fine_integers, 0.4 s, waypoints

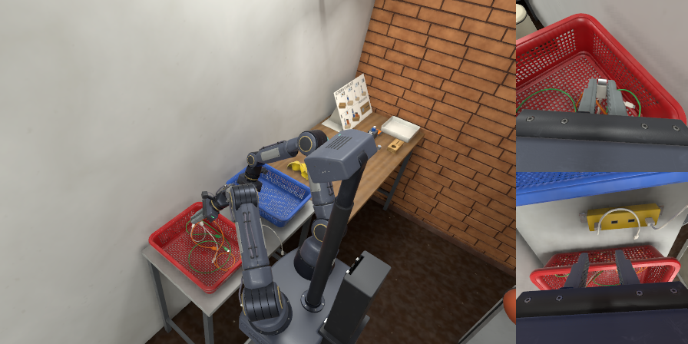R 499 -204 966, 0 31 -95, -100 0 -1, 38. L 596 25 942, 48 58 -65, 77 -64 0, 14. Base. Camera -246 674 2157, 46 -60 -66, -76 -65 6
49899,-20424,96598,-20496,20473,3213,3827,59643,2505,94250,-23266,-10930,-10670,1421,0,0,0

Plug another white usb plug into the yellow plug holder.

44265,-21991,109593,-19817,19685,4520,5611,59198,2023,107074,-20012,-9429,-14485,0,-9,6,1
